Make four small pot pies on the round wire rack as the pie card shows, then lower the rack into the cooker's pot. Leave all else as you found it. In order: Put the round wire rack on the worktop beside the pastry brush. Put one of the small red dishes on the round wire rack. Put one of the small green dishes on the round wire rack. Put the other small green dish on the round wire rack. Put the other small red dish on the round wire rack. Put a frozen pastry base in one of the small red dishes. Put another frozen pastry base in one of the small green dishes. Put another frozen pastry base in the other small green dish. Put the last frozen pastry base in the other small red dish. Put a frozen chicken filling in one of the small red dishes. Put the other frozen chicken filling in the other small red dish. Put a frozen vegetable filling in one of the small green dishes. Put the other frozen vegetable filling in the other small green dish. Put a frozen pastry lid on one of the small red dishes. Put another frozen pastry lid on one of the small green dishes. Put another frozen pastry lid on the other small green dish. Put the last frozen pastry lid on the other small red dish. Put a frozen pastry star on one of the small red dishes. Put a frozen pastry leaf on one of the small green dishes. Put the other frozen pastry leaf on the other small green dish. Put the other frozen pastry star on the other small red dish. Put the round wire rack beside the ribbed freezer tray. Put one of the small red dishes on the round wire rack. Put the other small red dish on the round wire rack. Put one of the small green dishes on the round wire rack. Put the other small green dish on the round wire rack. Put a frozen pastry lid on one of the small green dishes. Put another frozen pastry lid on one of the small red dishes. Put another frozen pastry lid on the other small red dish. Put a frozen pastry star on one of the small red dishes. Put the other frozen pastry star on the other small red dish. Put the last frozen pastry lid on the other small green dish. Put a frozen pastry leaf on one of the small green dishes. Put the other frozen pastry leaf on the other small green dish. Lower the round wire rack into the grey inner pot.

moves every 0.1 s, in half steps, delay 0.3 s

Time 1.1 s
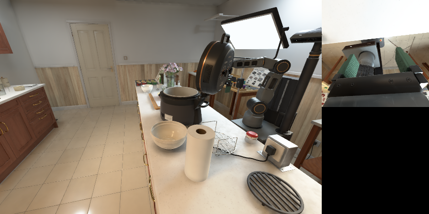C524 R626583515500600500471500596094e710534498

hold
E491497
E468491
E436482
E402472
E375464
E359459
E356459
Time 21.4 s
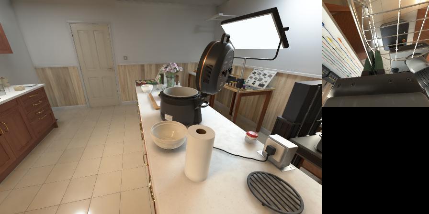C524 R845592339500600500401500487004e781535393

B517500500
B509500500
B504500499
B505500496
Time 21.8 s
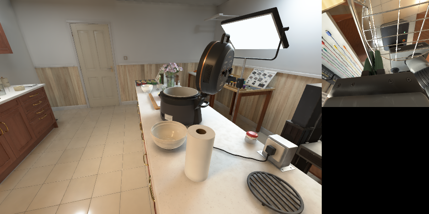C524 R847593326500600500401500487004e783535381

B510500493
B515500488
B520500485
B525500481
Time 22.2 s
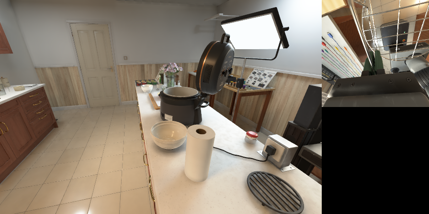C524 R847592323500600500401500488004e783535378

B531500478
B536499473
B541499470
B545499468
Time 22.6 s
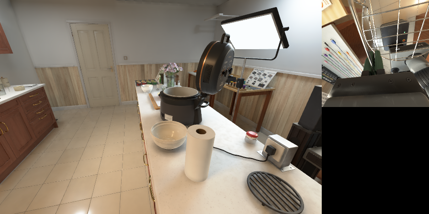C524 R845592311500600500400500492004e783535367

B549499467
B552498462
R498498498 B556498459
B560498457
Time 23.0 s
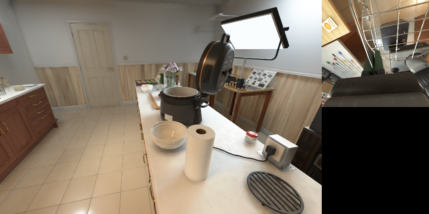C524 R838592286500600500400500501004e782535347

B564498456
B567497453
B569497451
B571497450
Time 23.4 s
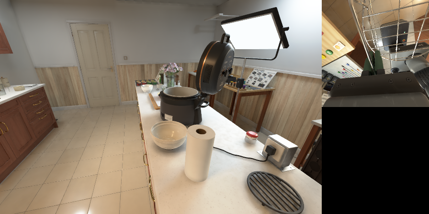C524 R825592254500600500401500513004e777535321

B572497450
B574496448
B576496446
B577496447
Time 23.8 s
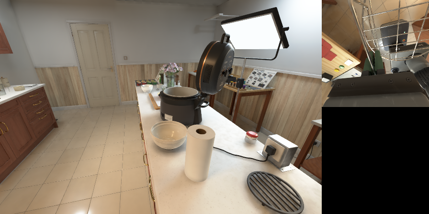C524 R805592217500600500404500527004e767535290

B577496447
B577496446
B576496447
B576496448
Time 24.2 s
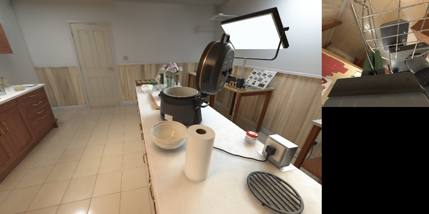C524 R777592181500600500409500542004e751535259

B576496448
B574496449
B572496450
B570496452
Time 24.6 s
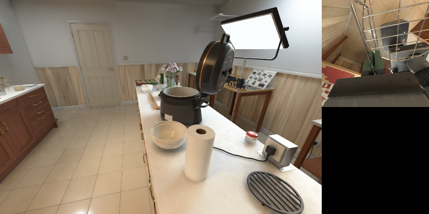C524 R744592150500600500417500556004e730535231

B568497454
B565497456
B562497457
B558497459
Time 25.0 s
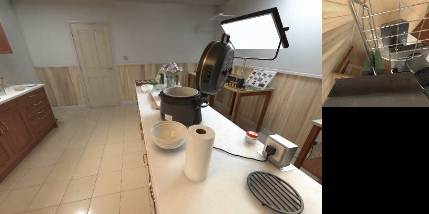C524 R708592126500600500427500568004e707535208

B555497463
B551498466
B547498469
B542498471
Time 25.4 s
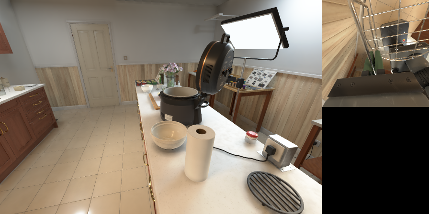C524 R675592109500600500436500577004e685535192

B538498473
B534499479
B529499483
R502498501 B524499485
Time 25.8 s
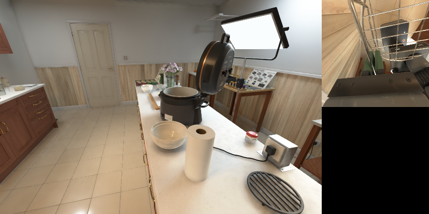C524 R649592100500600500444500583004e668535182

B518499488
R502498501 B513499493
B508499496
B504499497
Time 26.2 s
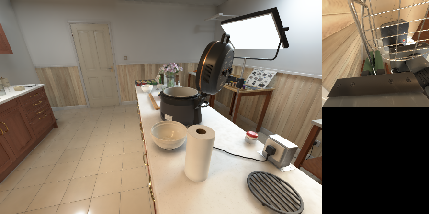C524 R633592096500600500448500586004e658535176

B503499496
B507499493
B513499489
B518499487
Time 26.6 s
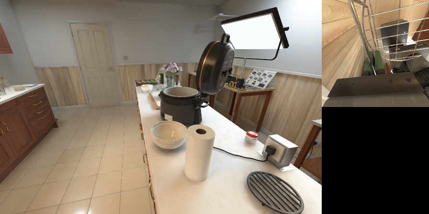C524 R630592094500600500449500586004e656535175

B523499486
B528499484
B533499482
B538499480
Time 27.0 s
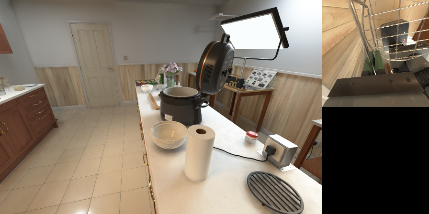C524 R621592093500600500453500588004e648535172

B543499477
B547499473
B551499469
B555499466
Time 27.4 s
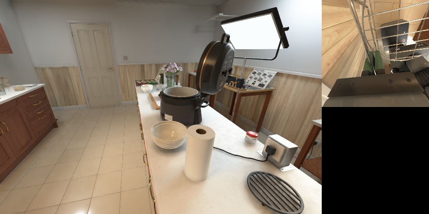C524 R600592090500600500459500591004e632535167

B559499463
R498500501 B562498459
B564498456
B567498455
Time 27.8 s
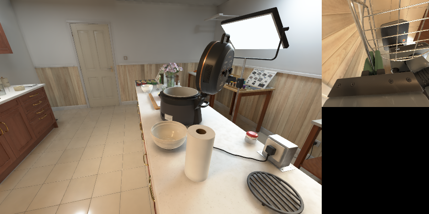C524 R569592087500600500469500595004e608535160

B570498454
B572497450
B574497448
B575497448
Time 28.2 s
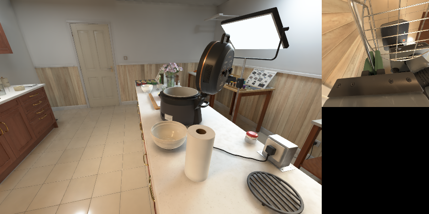C524 R530593089500600500482500598004e578535156

R498498502 B575497448
B576496446
B577496445
B577496447
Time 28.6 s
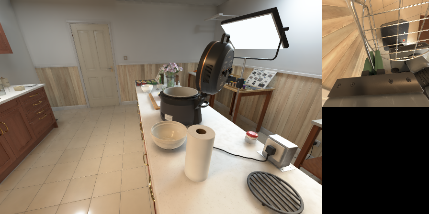C524 R487593097500600500497500600004e544535156

B576496448
B575496449
B573496449
B572497451
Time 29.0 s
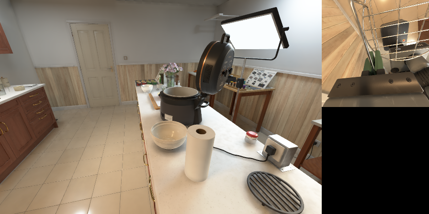C524 R443593113500600500513500599004e509535162

B570497452
B568497454
B566497454
B562497457
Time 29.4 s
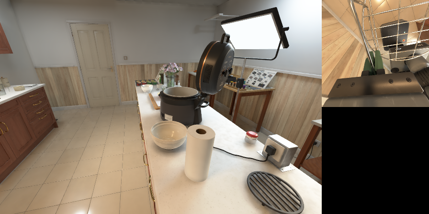C524 R405592134500600500527500596004e478535172

B558497460
B556498463
B552498466
B547498468
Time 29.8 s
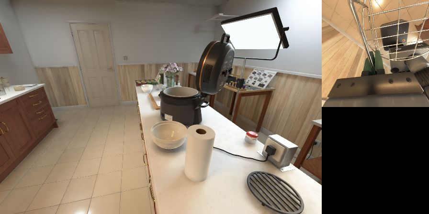C524 R374593157500600500540500591004e452535185

B543498471
R502498499 B539499476
B534499479
B529499482
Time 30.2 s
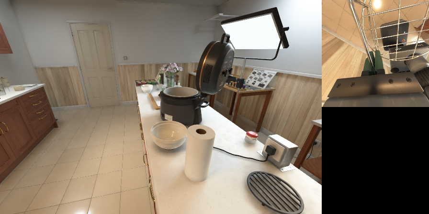C524 R352592179500600500550500587004e433535197

R502498499 B524499485
B519500490
B514500493
B509500495
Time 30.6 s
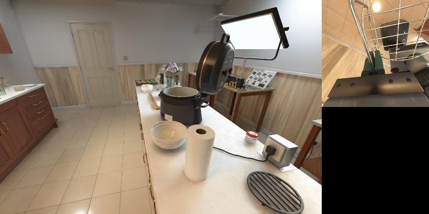C524 R339593193500600500556500583004e422535206

hold
hold
hold
B502500498
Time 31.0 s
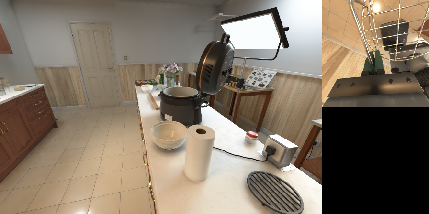C524 R334593198500600500557500582004e419535208

B509500492
B518500484
B527499475
B536499468
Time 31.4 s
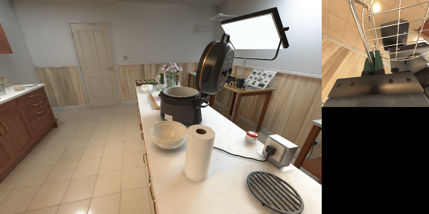C524 R334592198500600500557500582004e418535209

B544499462
R498500504 B551498455
B558497446
B563497441
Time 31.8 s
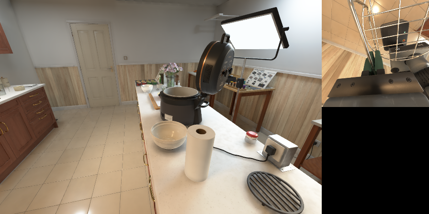C524 R324592216500600500564500577004e406535221

B568497438
B570496435
R500498503 B571496432
B571496432
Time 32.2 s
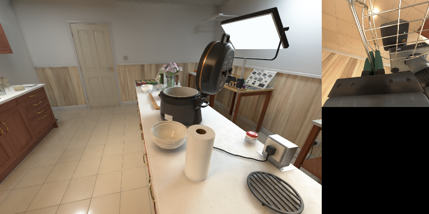C524 R307593252500600500576500565004e389535244

B570496434
B568496436
B563496441
B558497446
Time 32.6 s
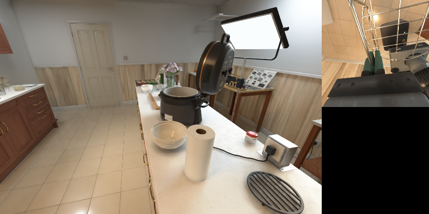C524 R296593298500600500587500549004e375535275

B552497452
B545498459
B537498466
R501496496 B528499475
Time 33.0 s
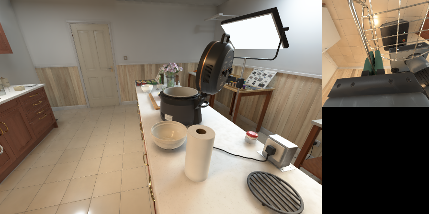C524 R293593340500600500594500534004e367535302

B519499483
R501498496 B509499492
B504499498
R501498496 B505499499
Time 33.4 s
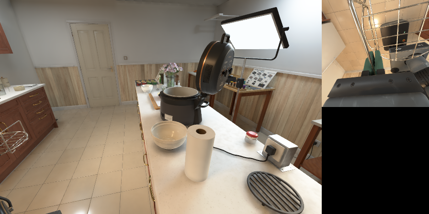C524 R295593363500600500597500524004e365535316

B511499498
B517499498
B523499501
B528499503
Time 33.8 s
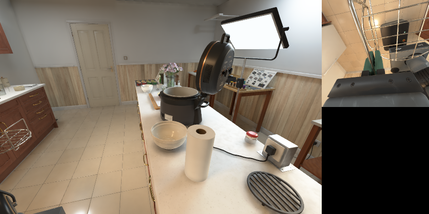C524 R295592365500600500597500524004e365535318

B534500504
B539500505
B544500505
B548500505
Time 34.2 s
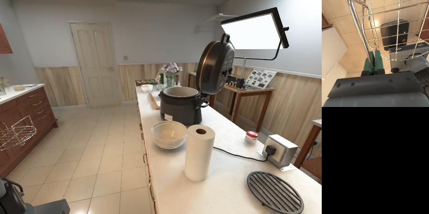C524 R293593377500600500597500522004e362535330

B553500505
B557501504
B561501504
B564501503
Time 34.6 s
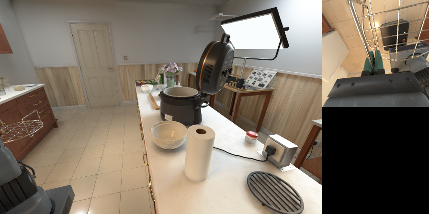C524 R288593395500600500597500522004e357535349

B567501501
B569501500
B572501500
B574501499
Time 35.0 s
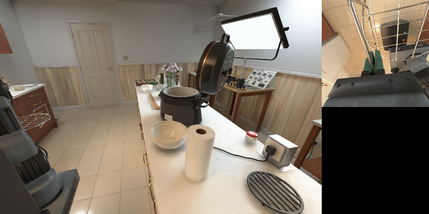C524 R281593420500600500597500523004e349535375

B576501498
B576501498
B576501497
B576500497
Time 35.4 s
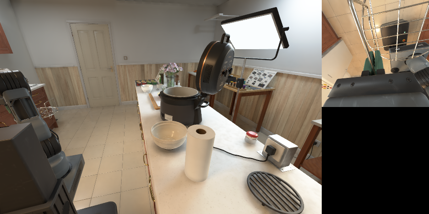C524 R272593449500600500597500523004e341535405

B576500496
B575500497
B574500498
B572500498
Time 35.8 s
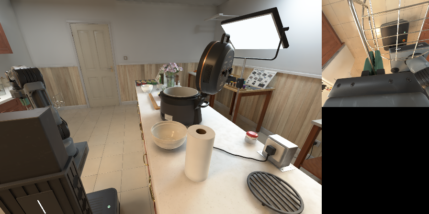C524 R264593481500600500598500522004e332535436

B570500499
B567500499
B565500499
B562500498
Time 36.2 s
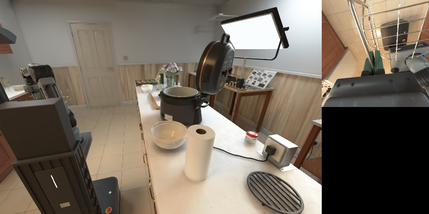C524 R256593512500600500598500522004e324535466

B558500499
B554500499
B550500499
B545500499
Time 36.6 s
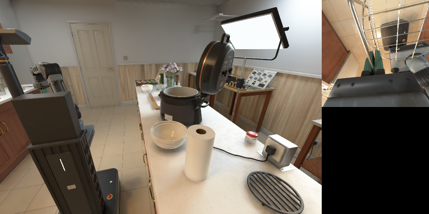C524 R249593538500600500598500521004e317535491

B540500499
B535500499
B530500499
B525500500
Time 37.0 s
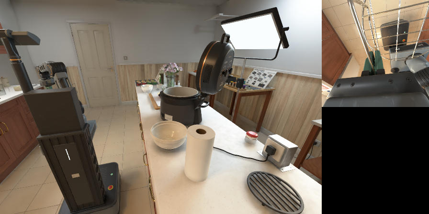C524 R244593558500600500598500521004e312535510

B519500500
B514500500
B508500500
hold
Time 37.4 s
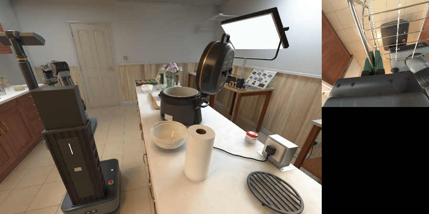C524 R241593570500600500598500521004e310535521

B504500500
B509500500
B515500500
B520500500
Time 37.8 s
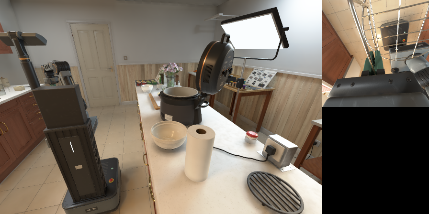C524 R241593573500600500598500521004e309535523

B525500500
B531500500
B536500500
B541500500
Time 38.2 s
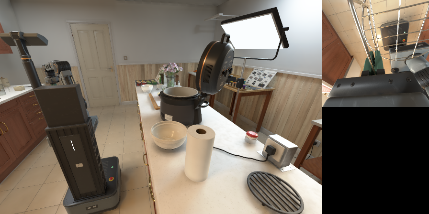C524 R239592579500600500598500521004e307535531

B545500500
B550500500
B555500500
B559500500
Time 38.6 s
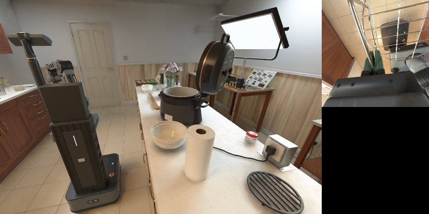C524 R235593595500600500598500521004e303535547

B562500500
B564500500
B567500500
B570500500
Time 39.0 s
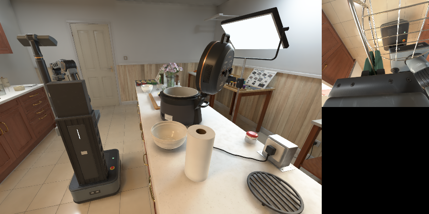C524 R229593618500600500598500521004e297535571

B573500500
B574500500
B575500500
B575500500
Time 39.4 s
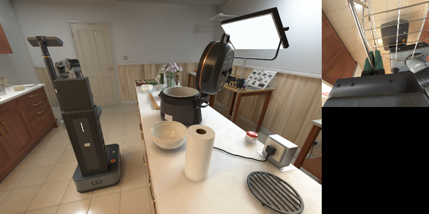C524 R221593646500600500598500521004e289535599

B577500500
B577500500
B576500500
B575500500
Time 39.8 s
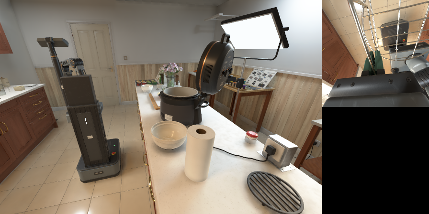C524 R213592676500600500598500521004e281535630

B574500500
B573500500
B571500500
B568500500
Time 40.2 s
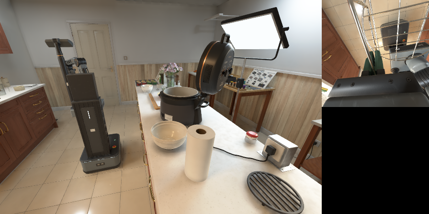C524 R205593707500600500598500521004e273535661

B566500500
B563500500
B559500500
B555500500
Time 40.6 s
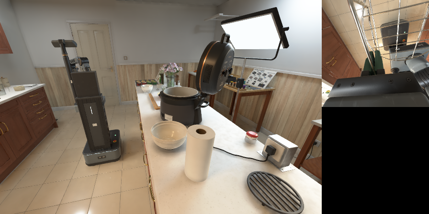C524 R198593736500600500598500521004e265535690

B551500500
B547500500
B542500500
B537500500
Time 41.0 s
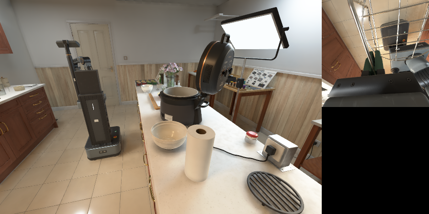C524 R191593760500600500598500521004e259535713

B532500500
B527500500
B522500500
B517500500
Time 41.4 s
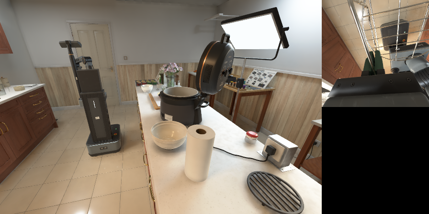C524 R187593777500600500598500521004e255535728

B511500500
B505500500
hold
hold
